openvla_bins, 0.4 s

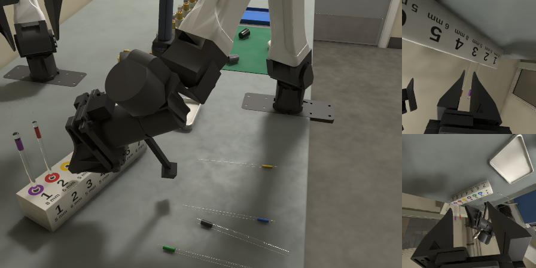R -300 -171 716, 32 93 16, 80 -35 48, 75. L -190 46 614, -92 28 29, -2 70 -72, 18. Camera 491, 0 -79 -61

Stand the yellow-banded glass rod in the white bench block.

128 128 128 128 128 128 255 162 122 133 198 89 75 70
